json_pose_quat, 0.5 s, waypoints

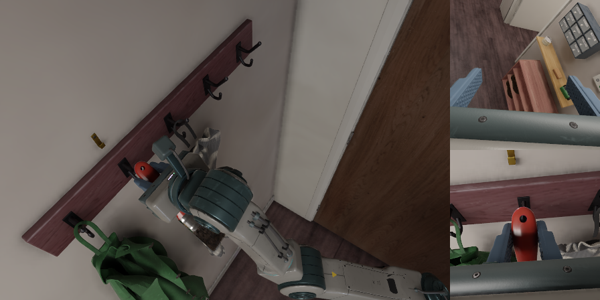R 690 -448 1718, 65 -56 -52, -65 -76 -1, 30. L 326 525 1573, 85 19 -50, 43 -80 43, 110. Camera 535 -157 2215, 2 -55 -84, -99 9 -8
{"right": {"position": [0.690, -0.448, 1.718], "rotation": [0.168, 0.816, -0.304, 0.462], "gripper": 0.030}, "left": {"position": [0.326, 0.525, 1.573], "rotation": [0.074, 0.809, 0.310, 0.495], "gripper": 0.110}}

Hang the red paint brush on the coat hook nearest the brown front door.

{"right": {"position": [0.542, -0.581, 1.731], "rotation": [0.186, 0.788, -0.295, 0.508], "gripper": 0.020}, "left": {"position": [0.326, 0.524, 1.573], "rotation": [0.074, 0.808, 0.309, 0.495]}}
